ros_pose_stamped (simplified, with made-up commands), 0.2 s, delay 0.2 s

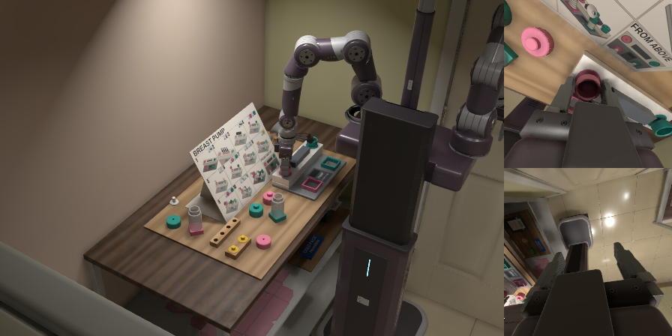R 287 -198 1141, 0 0 -100, 0 -100 0, 94. L -51 435 946, 0 1 -100, 92 40 0, 54. Base. Camera -1659 -435 2250, 69 44 -58, 54 -84 0
right_pose: {position: {x: 0.2872, y: -0.1984, z: 1.1406}, orientation: {x: 1.000, y: 0.000, z: 0.000, w: 0.000}}
right_gripper: {position: 0.0940}
left_pose: {position: {x: -0.0514, y: 0.4352, z: 0.9456}, orientation: {x: -0.547, y: -0.837, z: -0.002, w: 0.002}}
left_gripper: {position: 0.0536}
base: {forward: 0.0000, left: 0.0000, turn_left: 0.000}

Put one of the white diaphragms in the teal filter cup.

right_pose: {position: {x: 0.2872, y: -0.1985, z: 1.1403}, orientation: {x: 1.000, y: 0.000, z: -0.001, w: -0.001}}
left_pose: {position: {x: -0.0374, y: 0.4429, z: 0.9794}, orientation: {x: -0.550, y: -0.835, z: 0.001, w: 0.005}}
base: {forward: -0.0001, left: -0.0001, turn_left: 0.000}
